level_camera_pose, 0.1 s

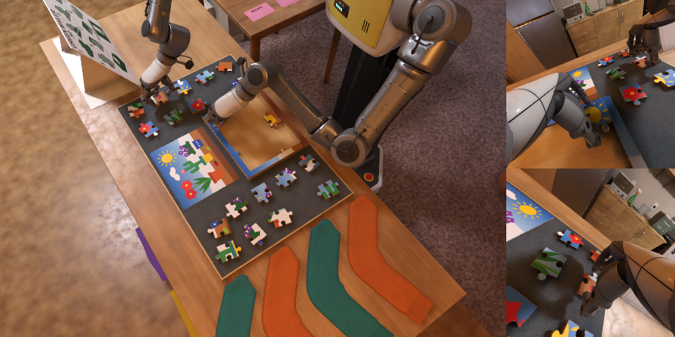R -324 1024 860, -1 100 -1, -83 -1 -56, 30, tips 14 19 122, 16 83 124, 7 47 80, -11 44 71. L -110 1006 767, -18 96 23, 80 1 60, 27, tips 15 -20 122, 17 -77 124, 7 -49 68, -11 -47 61. Base. Camera 1896, 0 87 49, 100 0 0
R419756465499600499417499444030t500500500i500500500m500500500r500500500 L473751442482596523580501560027t500500500i500500500m500500500r500500500 B500500500

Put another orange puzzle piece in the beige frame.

Ri500499499r500500499 L473751441482596523580501560011t501488497i502512496r500501501
